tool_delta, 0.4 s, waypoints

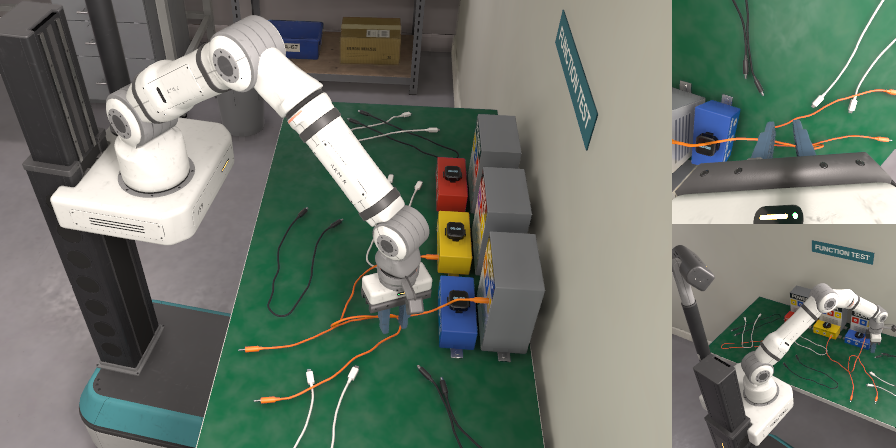R 99 973 790, 0 100 0, -95 0 -32, 25. Base. Camera 1090, 0 68 73, 100 0 0

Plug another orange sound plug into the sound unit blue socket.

R501580517499500566500 B500500500
